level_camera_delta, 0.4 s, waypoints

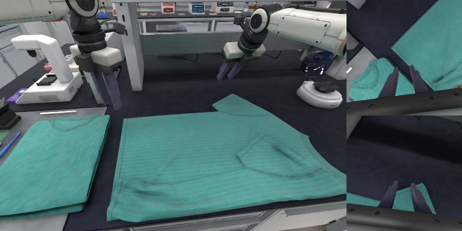R 222 298 594, -10 88 47, 98 0 22, 39. L -192 282 382, 0 100 0, 88 0 -48, 36. Base. Head -3 41. Camera 1282, 0 66 75, 100 0 0

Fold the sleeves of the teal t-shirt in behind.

R545530515504508500500 L505539535501554500500 B500500500 E500500
